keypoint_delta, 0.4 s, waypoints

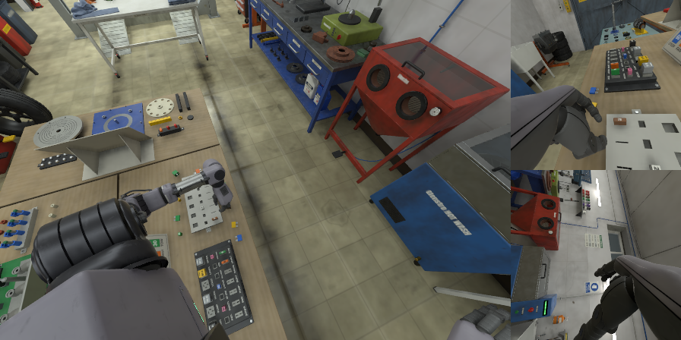R 507 494 -138, 95 30 -3, 19 -52 84, 96, tips 15 -12 123, 26 105 124, 5 106 125, -16 106 122, -40 102 103. L -184 840 257, -31 94 -16, -71 -11 69, 12, tips 15 -28 124, 22 -66 125, 5 -43 74, -11 -40 66, -27 -38 59. Base. Camera 1763, 0 87 49, 100 0 0

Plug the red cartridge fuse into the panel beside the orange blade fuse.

R500500500t500500500r500500500 L484502634511504483528504490t500500500i500500500m500499499r500500499l500500500 B500500500
